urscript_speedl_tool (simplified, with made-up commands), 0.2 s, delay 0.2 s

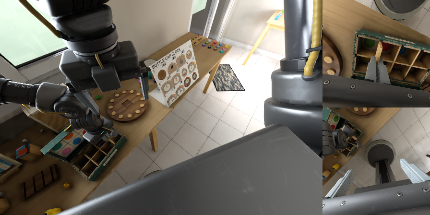R -97 217 176, 0 100 0, 94 0 34, 110. L -270 558 214, -5 100 3, -51 0 -86, 4. Base. Head -20 54. Camera 662, 0 81 58, 100 0 0

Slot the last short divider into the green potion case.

right: speedl(in_tool([0.000, 0.000, 0.000, 0.00, 0.00, 0.00]), a=5)
right: rq_move(0)
left: speedl(in_tool([0.007, -0.001, 0.006, 0.00, 0.00, 0.00]), a=5)
left: rq_move(255)
set_base([0.000, 0.000, 0.00])
set_head([0.00, 0.00])
